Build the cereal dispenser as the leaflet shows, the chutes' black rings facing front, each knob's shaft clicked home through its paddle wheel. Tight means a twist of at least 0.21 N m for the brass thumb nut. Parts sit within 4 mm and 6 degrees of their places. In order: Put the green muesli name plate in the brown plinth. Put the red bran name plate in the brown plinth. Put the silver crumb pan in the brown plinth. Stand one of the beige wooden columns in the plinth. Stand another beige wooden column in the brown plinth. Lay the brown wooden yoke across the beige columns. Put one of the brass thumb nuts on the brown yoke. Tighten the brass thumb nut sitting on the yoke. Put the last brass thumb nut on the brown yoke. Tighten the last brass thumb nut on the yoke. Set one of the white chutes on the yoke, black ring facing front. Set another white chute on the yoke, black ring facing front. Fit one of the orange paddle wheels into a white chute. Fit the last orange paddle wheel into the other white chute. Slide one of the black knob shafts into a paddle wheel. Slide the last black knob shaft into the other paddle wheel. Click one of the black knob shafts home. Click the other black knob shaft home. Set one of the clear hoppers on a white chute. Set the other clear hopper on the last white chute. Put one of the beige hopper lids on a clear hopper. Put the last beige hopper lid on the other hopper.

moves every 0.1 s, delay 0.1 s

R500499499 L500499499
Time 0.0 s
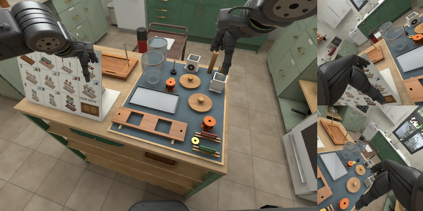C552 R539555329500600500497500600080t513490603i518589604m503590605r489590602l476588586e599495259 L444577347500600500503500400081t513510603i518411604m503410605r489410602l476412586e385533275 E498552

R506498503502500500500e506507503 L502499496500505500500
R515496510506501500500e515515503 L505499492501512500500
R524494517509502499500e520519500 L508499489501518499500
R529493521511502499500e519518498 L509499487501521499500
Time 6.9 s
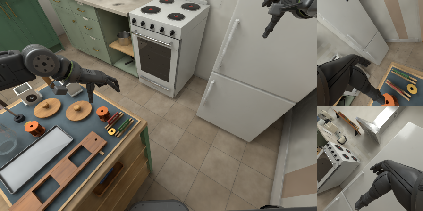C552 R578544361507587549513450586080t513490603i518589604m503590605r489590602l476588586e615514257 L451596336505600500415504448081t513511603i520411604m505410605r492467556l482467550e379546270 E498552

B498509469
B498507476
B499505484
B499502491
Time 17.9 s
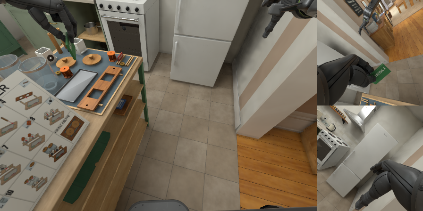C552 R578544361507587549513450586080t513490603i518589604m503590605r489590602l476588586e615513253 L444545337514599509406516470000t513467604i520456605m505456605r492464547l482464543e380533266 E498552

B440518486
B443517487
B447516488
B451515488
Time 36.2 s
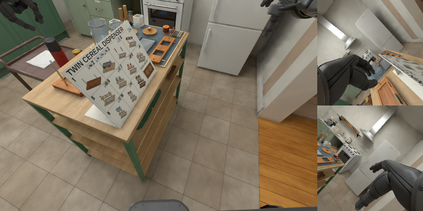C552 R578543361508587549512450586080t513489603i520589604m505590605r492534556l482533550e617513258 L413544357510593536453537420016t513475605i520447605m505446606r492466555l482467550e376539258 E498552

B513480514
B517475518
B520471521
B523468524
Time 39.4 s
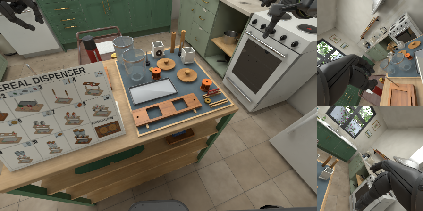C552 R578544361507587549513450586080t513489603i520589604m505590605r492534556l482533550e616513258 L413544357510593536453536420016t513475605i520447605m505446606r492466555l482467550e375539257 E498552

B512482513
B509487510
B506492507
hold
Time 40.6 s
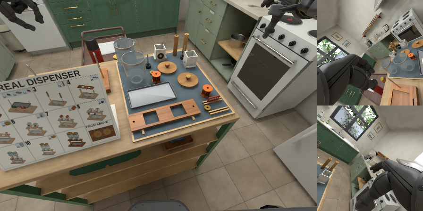C552 R577546359505587548512451587080t513492604i520584605m505587605r492534556l482533550e619517254 L413544357510593536453536420016t513475605i520447605m505446606r492466555l482467550e375539257 E498552

R494543451493489512500t500513500i500489500m500488500
R493545450493488513500t500512500i500488500m500488500
R491546451492488513500t500512500i500488500m500488500
R489546452492487513500t500512500i500488500m500488500e503629480
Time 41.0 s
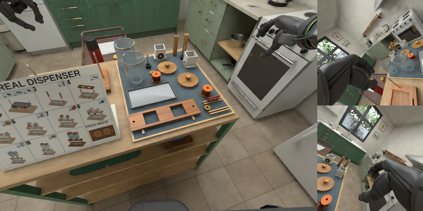C552 R576559344488590542508459591049t513508605i520567605m505571605r492534556l482533550e628544245 L413544357510593536453536420016t513475605i520447605m505446606r492466555l482467550e374539258 E498552

R489547453492486513500t500511500i500488500m500488500e488623476
R492550459492486514500t500510500i500495500m500488500e479601470
R497553468491486515500t500508500i500496500m500495500
R502554489491486515500t500504500i500498500m500496500
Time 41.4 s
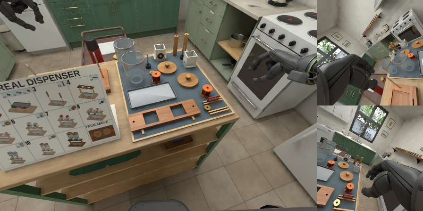C552 R571575330469590531500467594022t513521605i520556605m505556606r492534556l482533550e623579237 L413544357510593536453536420016t513475605i520447605m505446606r492466555l482467550e374539257 E498552

R506554510491486515500t500503499i500497499m500497499
R509552529492487514500t501517494i499490497m500490496r500500498l500500498
R512549541493488513500t500501500i500500501m500499500r499500500l501500500e497504529
R514547548493490512500i500503501m500503501r500500501e491511541
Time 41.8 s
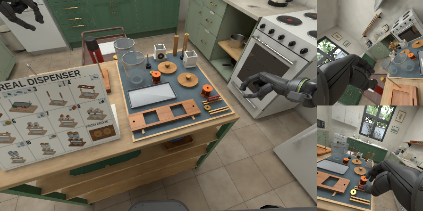C552 R572592333451585516489475596004t513532602i519549604m505549603r492534555l482533549e621584238 L413544357510593536453536420016t513475605i520447605m505446606r492466555l482467550e375539258 E498552

R515545550493490512500r500500501l500500501
R514545551493490512500
R513544551494489512500
R511544552494489512500
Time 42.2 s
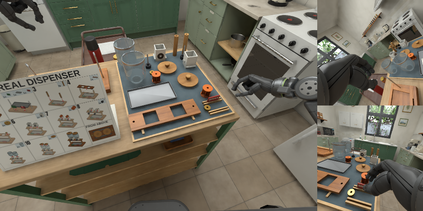C552 R577606349438578503481481597016t513525604i520554605m505554605r492534556l482533550e613592255 L413544357510593536453536420016t513475605i520447605m505446606r492466555l482467550e374539257 E498552

R509542549494489511500
R504530535496492508500
R500515519498495504500
hold
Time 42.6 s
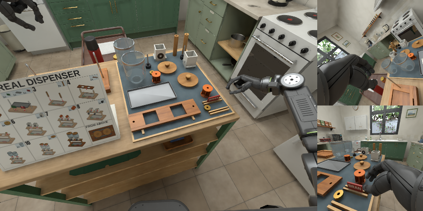C552 R580619362429570491473484595016t513525604i520554605m505554605r492534556l482533550e603594273 L413544357510593536453536420016t513475605i520447605m505446606r492466555l482467550e374538257 E498552

hold
hold
hold
R492509498
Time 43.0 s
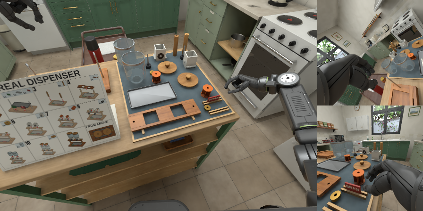C552 R580619363429570491472484595016t513525604i520554605m505554605r492534556l482533550e602593274 L413544357510593536453536420016t513475605i520447605m505446606r492466555l482467550e374539257 E498552

R484517495
R479522493
R479521492
R482517493
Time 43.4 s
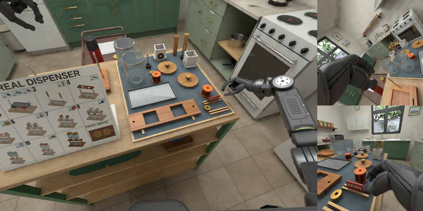C552 R575624362429570490472485595016t513525604i520554605m505554605r492534556l482533550e600597272 L413544357510593536453536420016t513475605i520447605m505446606r492466555l482467550e374539257 E498552

R486513494
R491508496
hold
hold
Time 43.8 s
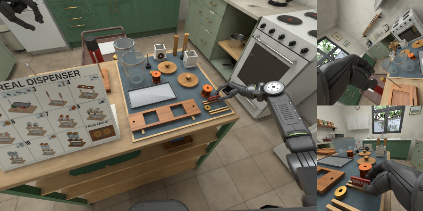C552 R571628361429570491472485595016t513525604i520554605m505554605r492534556l482533550e599599270 L413544357510593536453536420016t513475605i520447605m505446606r492466555l482467550e374539257 E498552

R500500499
hold
hold
Rt500503500i500497500m500498500
Rt500505500i500495500m500495500
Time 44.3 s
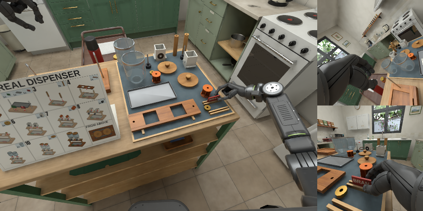C552 R571629361429570491472485595015t513526604i520553605m505553605r492534556l482533550e599599270 L413544357510593536453536420016t513475605i520447605m505446606r492466555l482467550e374539257 E498552

Rt500505500i500495500
Rt500505500i500495500m500495500
Rt500504500i500495500m500495500
Rt500505500i500495500m500495500
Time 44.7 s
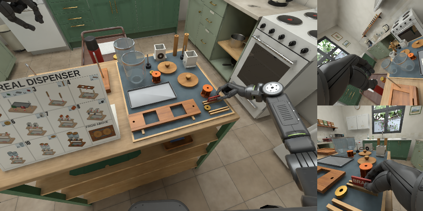C552 R571629361429570491472485595003t513531605i520547606m505547605r492534556l482533550e599599270 L413544357510593536453536420016t513475605i520447605m505446606r492466555l482467550e374539257 E498552

Rt500500499i500499500m500495500
Rt501509497i499495498m500497498
Rt503525488i497487494m499490494r500500498l501500498
Rt505538477i495481490m498484489
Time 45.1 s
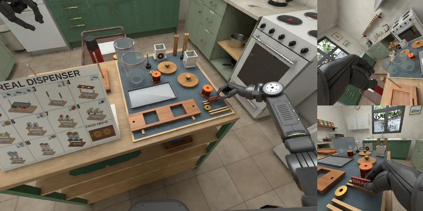C552 R571629361429570490472485595000t513532604i520545605m505545605r492534555l482533550e599599270 L413544357510593536453536420016t513475605i520447605m505446606r492466555l482467550e374539257 E498552

Rt506539474i495480489m498482488r500500497l501500498
Ri494479489l501500498
Rr500500498
Ri494479488r500500498l500500498
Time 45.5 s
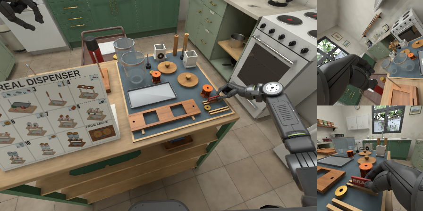C552 R571629361429570491472485595000t513534604i520545606m505544605r492534552l483533547e599599270 L413544357510593536453536420016t513475605i520447605m505446606r492466555l482467550e374539257 E498552

Rr500500498l500500498
hold
Rr500500498l500500498
R500497499
R500487499
R500475499r500501499l500501499
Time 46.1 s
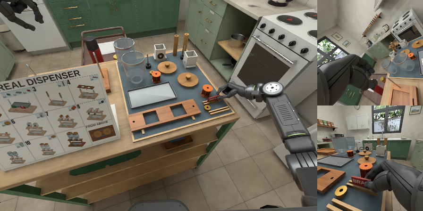C552 R571628361429570491472485595000t513534604i521545605m505544605r492533549l482533544e600599270 L413544357510593536453536420016t513475605i520447605m505446606r492466555l482467550e374539257 E498552

R500461502499502499500
R500450506498505498500
R500441512496509496500r500501499l500501499
R499437517494513495500
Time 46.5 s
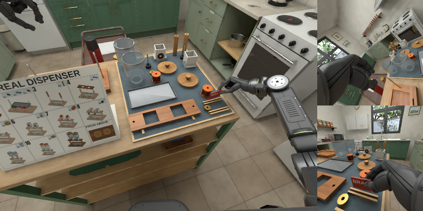C552 R571616362430571492475486596000t513534604i521545605m505545605r492534548l482534544e603595271 L413544357510593536453536420016t513475605i520447605m505446606r492466555l482467550e374539257 E498552

R499437522494517495500
R500440526495521496500
R500445527498523497500r499501499
R500449527500524498500
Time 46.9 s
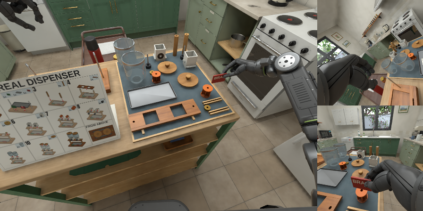C552 R571597370433574499493494600000t513534604i521545605m505545605r492535548l482535543e606586276 L413544357510593536453536420016t513475605i520447605m505446606r492466555l482467550e374539257 E498552

R499455526503524500500
R499462524506524502500
R498474522508523503500
R498485520509522504500
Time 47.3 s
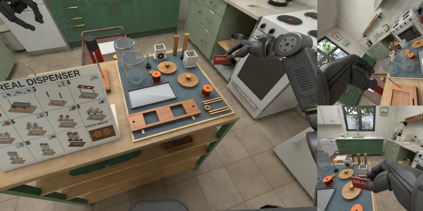C552 R571584379436575519519491598000t513534604i521545605m505545605r491536547l482535543e605583279 L413544357510593536453536420016t513475605i520447605m505446606r492466555l482467550e375539257 E498552

R498493513508516504500
Re498504499
hold
R500499500
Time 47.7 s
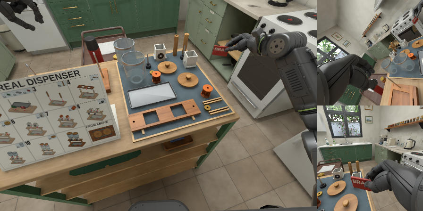C552 R570581384438570535535485593000t513534604i521545605m505545605r491536547l482535543e605585279 L413544357510593536453536420016t513475605i520447605m505446606r492466555l482467550e375539257 E498552

hold
hold
hold
B499498504
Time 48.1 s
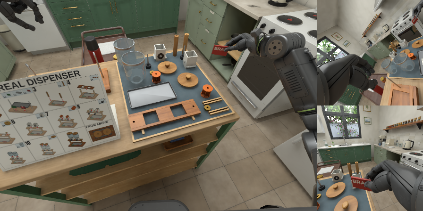C552 R570581385438570536535485592000t513534604i521545605m505545605r491536547l482535543e604585279 L413544357510593536453536420016t513475605i520447605m505446606r492466555l482467550e374539257 E498552

B499494511
B498490519
B497486527
B496482534
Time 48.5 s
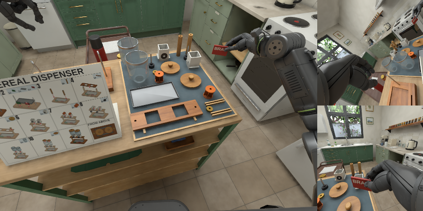C552 R570581384438570535535485592000t513534604i521545605m505545605r491536547l482535543e605584279 L413544357510593536453536420016t513475605i520447605m505446606r492466555l482467550e375539257 E498552

B496478541
B495474548
B495471554
B494468560
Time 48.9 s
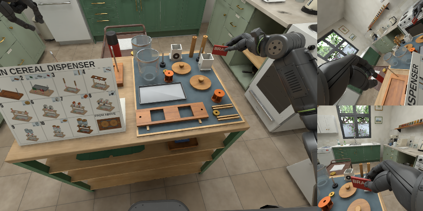C552 R570581385438570535535485592000t513534604i521545605m505545605r491536547l482535543e605585279 L413544357510593536453536420016t513475605i520447605m505446606r492466555l482467550e375539257 E498552

B494465565
B494463569
B494461573
B494459577
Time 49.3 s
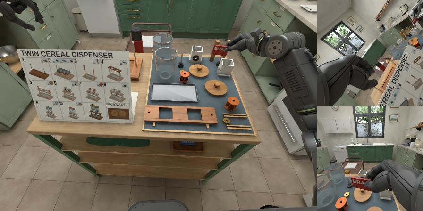C552 R570581385438570535535485592000t513534604i521545605m505545605r491536547l482535543e605585280 L413544357510593536453536420016t513475605i520447605m505446606r492466555l482467550e375539257 E498552

B493458579
B493457581
B493456582
B493456582
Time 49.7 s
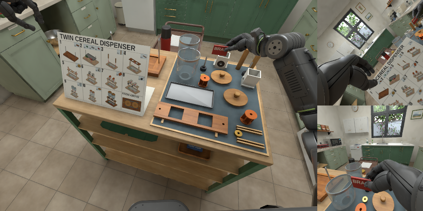C552 R570581385438570535535485592000t513534604i521545605m505545605r491536547l482535543e605585280 L413544357510593536453536420016t513475605i520447605m505446606r492466555l482467550e375539257 E498552

B493456581
B494457580
B494458578
B494460575
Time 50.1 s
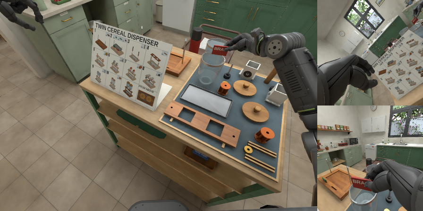C552 R570581385438570535535485592000t513534604i521545605m505545605r491536547l482535543e604585280 L413544357510593536453536420016t513475605i520447605m505446606r492466555l482467550e374539257 E498552

B494462572
B494464568
B494466563
B494469557
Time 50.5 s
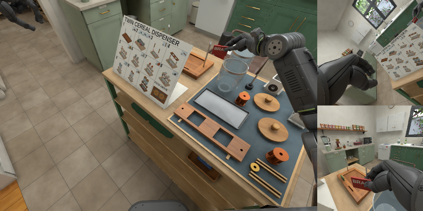C552 R570581385438570535535485592000t513534604i521545605m505545605r491536547l482535543e604585280 L413544357510593536453536420016t513475605i520447605m505446606r492466555l482467550e374539257 E498552

B495473551
B496476545
B496480538
B497484531
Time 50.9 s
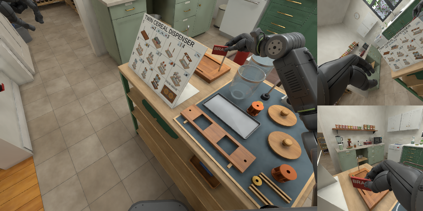C552 R570581385438570535535485592000t513534604i521545605m505545605r491536547l482535543e604585279 L413544357510593536453536420016t513475605i520447605m505446606r492466555l482467550e374539257 E498552

B498488524
B498492516
B499496508
Rt506537476i494478488m498482488
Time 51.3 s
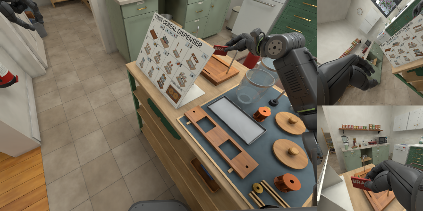C552 R570581385438570535535485592000t513534604i521545605m505545605r491536547l482535543e604585279 L413544357510593536453536420016t513475605i520447605m505446606r492466555l482467550e374539257 E498552

hold
hold
hold
hold
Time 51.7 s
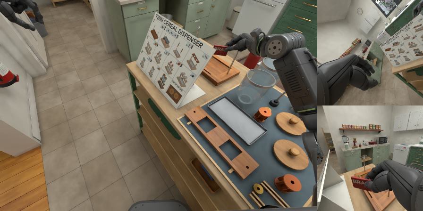C552 R570581385438570535535485592000t513534604i520545605m505544605r491536547l482535543e605584279 L413544357510593536453536420016t513475605i520447605m505446606r492466555l482467550e375539257 E498552

R505511508499508501500
R509523519498515503500
R511534526497521504500
R511539529497524503500
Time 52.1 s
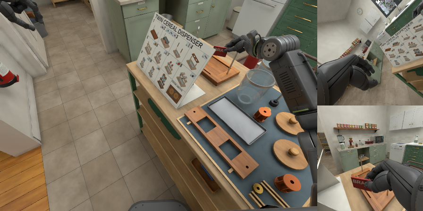C552 R572587390441569541547487588000t513534604i520545605m505544605r491536547l482535543e601587281 L413544357510593536453536420016t513475605i520447605m505446606r492466555l482467550e374539257 E498552

R509542529497526503500
R507545527498526502500
R502548525499527501500
R497552523499527500500
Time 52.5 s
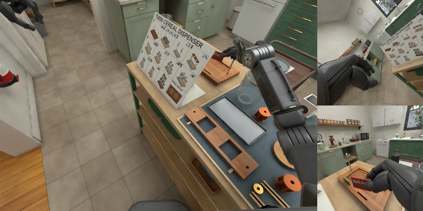C552 R575601399452569554569492572000t513534604i520545605m505544605r491536547l482535543e592592286 L413544357510593536453536420016t513475605i520447605m505446606r492466555l482467550e374539257 E498552

R490556521500527498500
R484556518501525497500
R485542511502518497500
R489524505
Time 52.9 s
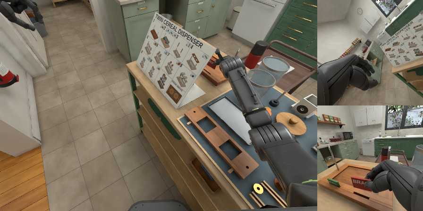C552 R573618406469570565585490551000t513534604i520545605m505544605r491536547l482535543e576598290 L413544357510593536453536420016t513475605i520447605m505446606r492466555l482467550e375539257 E498552

hold
hold
hold
hold
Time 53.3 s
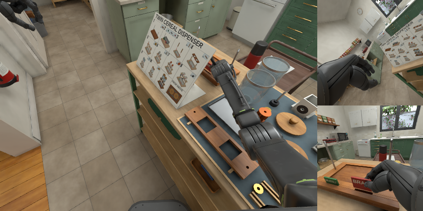C552 R571620407472569567587489548000t513534604i520545605m505544605r491536547l482535543e573599291 L413544357510593536453536420016t513475605i520447605m505446606r492466555l482467550e375539257 E498552

R501500499499500500500
R502501500496500502500
R503502501493500504500
R504503502490500506500
R504503503490500506500
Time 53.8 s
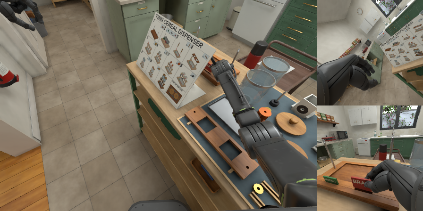C552 R572621407471572563587493548000t513534604i520545605m505544605r491536547l482535543e573597293 L413544357510593536453536420016t513475605i520447605m505446606r492466555l482467550e375539257 E498552

R503504501492500504500
R502504500
R501503500
R501502501
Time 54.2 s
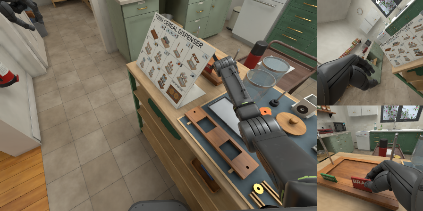C552 R572623407468575557588501548000t513534604i520545605m505544605r491536547l482535543e572594295 L413544357510593536453536420016t513475605i520447605m505446606r492466555l482467550e375539257 E498552

R501502502
R501503502501499498500
R500503499504499496500t505537476i495478487
R498505497507499493500
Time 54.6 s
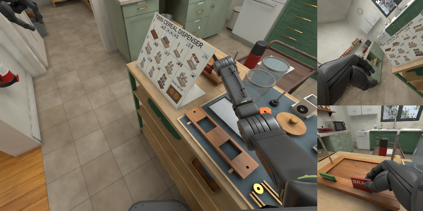C552 R572623408468575557587500549000t513534604i520545605m505544605r491536547l482535543e572594295 L413544357510593536453536420016t513475605i520447605m505446606r492466555l482467550e375539257 E498552

R498506496509500493500
R498507495509500495500
R499508495508500498500e504510491
R501507496507500500500e504507493
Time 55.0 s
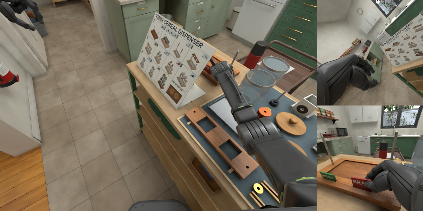C552 R572625408473572564587490549000t513534604i519545605m505544604r491536547l482535543e572598292 L413544357510593536453536420016t513475605i520447605m505446606r492466555l482467550e375539257 E498552

R501507497505499501500
R501505498
R501505498
hold
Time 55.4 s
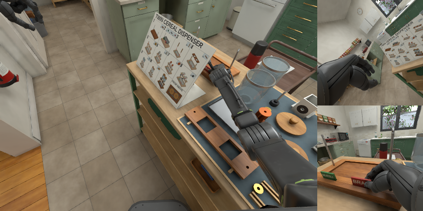C552 R572627407472569567587488549000t513534604i519545605m505544604r491536547l482535543e573599291 L413544357510593536453536420016t513475605i520447605m505446606r492466555l482467550e375539257 E498552

hold
hold
R501500499
hold
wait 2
